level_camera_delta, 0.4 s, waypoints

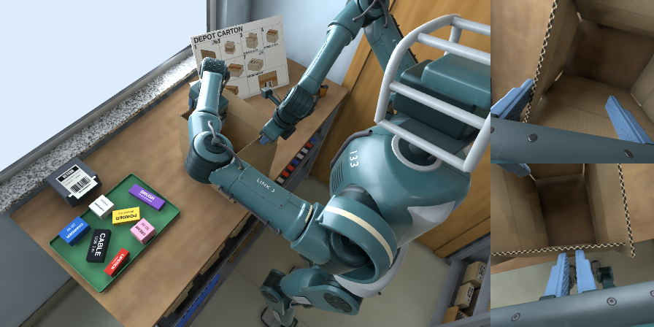R 128 761 617, -25 95 19, 61 0 79, 12. L -59 780 700, -12 99 9, 78 15 -60, 100. Base. Camera 1038, 7 82 57, 100 -9 0

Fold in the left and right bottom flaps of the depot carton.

R469528524517500521500 L528501479491500488499 B500500500
